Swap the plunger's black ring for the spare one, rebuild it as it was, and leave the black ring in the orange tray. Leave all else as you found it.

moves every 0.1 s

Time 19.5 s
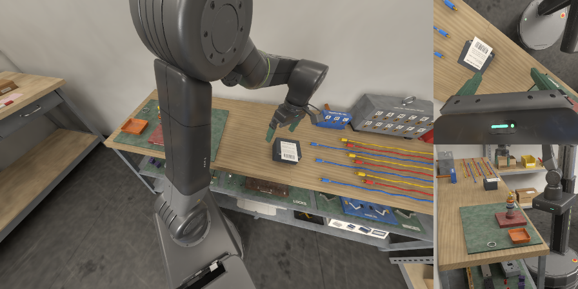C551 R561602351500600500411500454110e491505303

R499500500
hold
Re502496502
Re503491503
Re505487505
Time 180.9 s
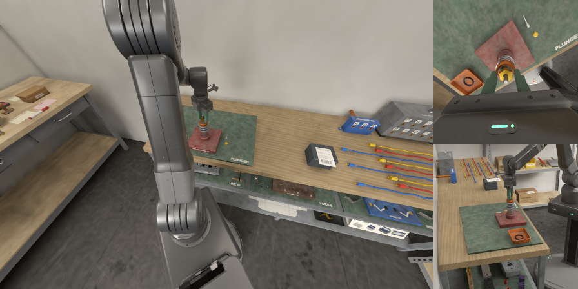C551 R479627403500600500572500431038e468512330

R500499498500500500475
hold
hold
R499500499
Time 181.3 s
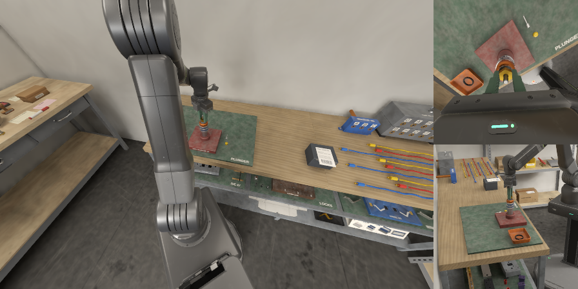C551 R479627403500600500572500431026e468512330

hold
hold
hold
R500500499500523500500
R500500499500547500500
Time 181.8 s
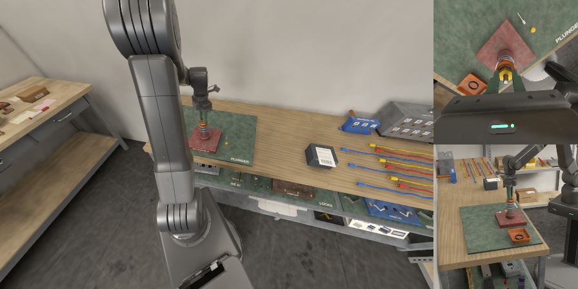C551 R479627403500600500553500415026e468512330

R500500499500554500500
R499500499500554499500
R499500499500555499500
R499500499500555500500
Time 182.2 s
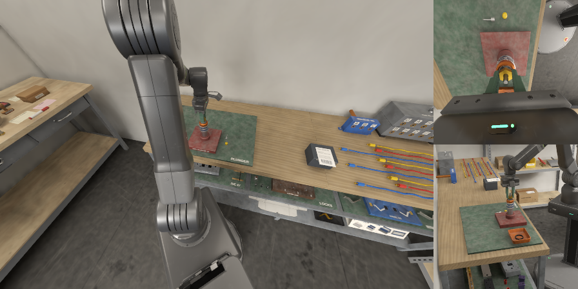C551 R479627403500600500484500401026e468512330

R499500499500555500500
R500500499500555500500
R500500499500555500500
R500500499500555500500
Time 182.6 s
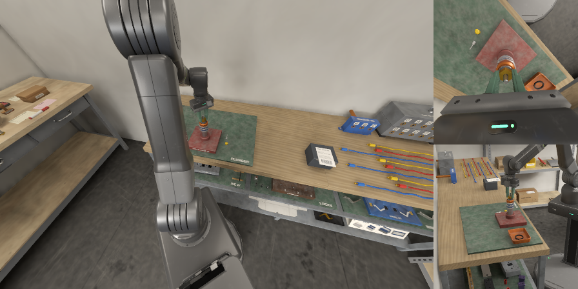C551 R479627403500600500411500455026e468512330

R500500500500555500500
R500500500500555500500
R500500500500555500500
R500500500500555500500
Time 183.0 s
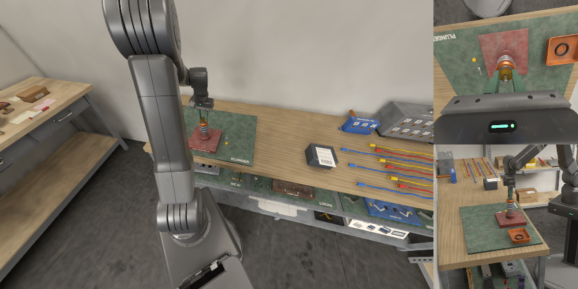C551 R479627403500600500407500536026e468512330

R500500500500554500500
R500500499500554500500
R500500499500555500500
R500500499500555500500
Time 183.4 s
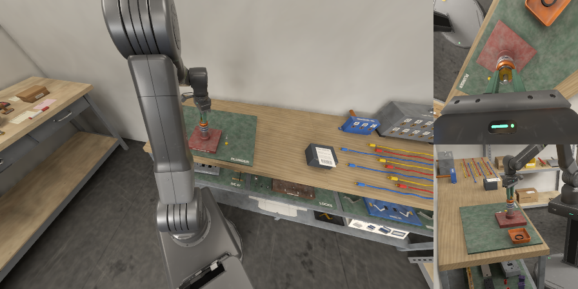C551 R479628403500600500464500593026e468512330

R500500499500555500500
R500500499500555500500
R500500499500555500500
R500500499500555500500
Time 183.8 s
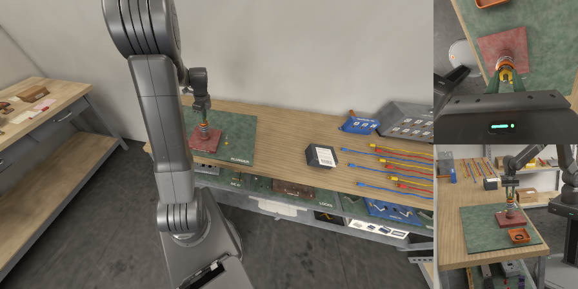C551 R479628403500600500535500594026e468512330

R500500499500555500500
R500500499500551500512
R500500499500531500500
R500500499500511500500
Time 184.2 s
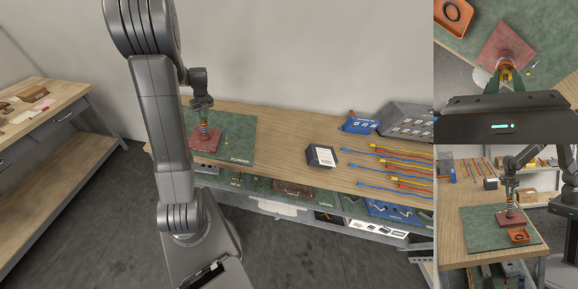C551 R479628403500600500587500549026e468512330

hold
hold
hold
R500499499500496500500
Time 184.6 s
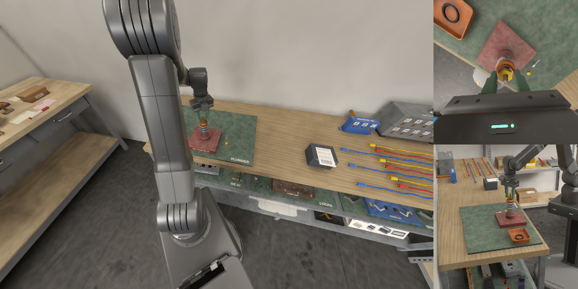C551 R479628403500600500587500549038e468512330

R500499499500477500500
R500499499500458500500
R500499498500449500500
R499499498500447500500
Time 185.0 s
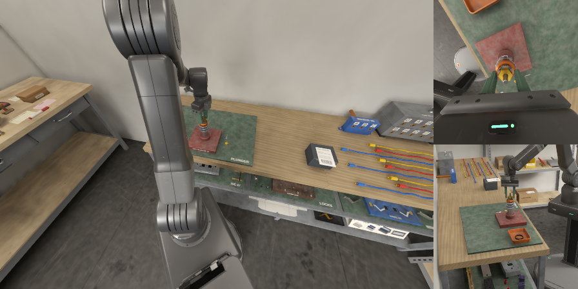C551 R479628403500600500541500591038e468512330

R499499499500447500500
R500499499500447500500
R500499499500447500500
R500499499500448500500
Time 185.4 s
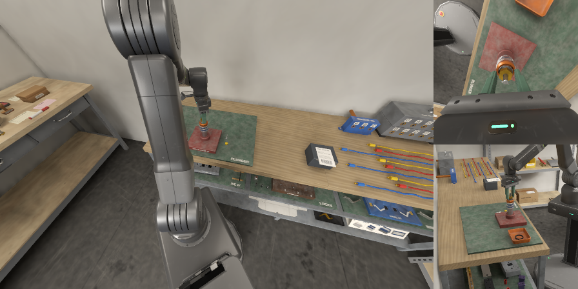C551 R479628403500600500463500593038e468512330

R500500499500448500500
R500500499500447500500
R500499498500447500500
R500499498500447500500
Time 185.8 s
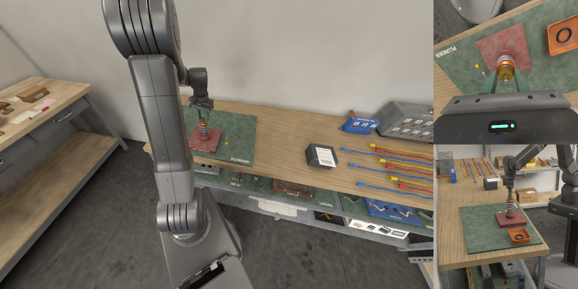C551 R479628403500600500407500538038e468512330

R500499499500447500500
R499500499500447500500
R499500499500447500500
R500499499500447500500
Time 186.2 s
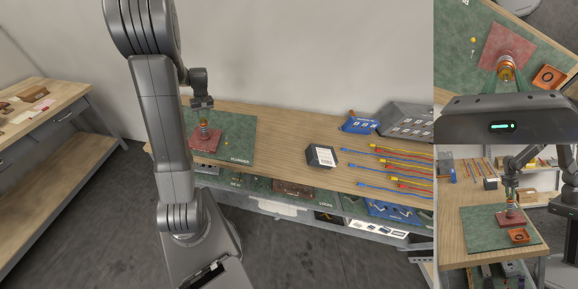C551 R479628403500600500409500459038e468512330

R500499499500447500500
R500499499500447500500
R500499499500448500500
R500499499500448500500
